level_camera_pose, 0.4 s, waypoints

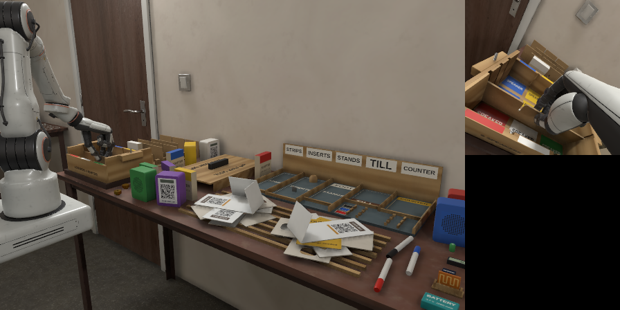R -571 381 1498, 7 99 10, 67 -12 74, 1, tips 21 54 177, 33 76 179, 8 77 178, -15 61 79, -31 60 72. Base. Camera 470, 0 25 97, 100 2 0
R357595625507599510567488574001t500500500i500500500m500500500r500500500l500500500 B500500500

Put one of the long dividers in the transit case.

R357590625507599510567488574012t500494500i499508500m500507500r500499502l500499502
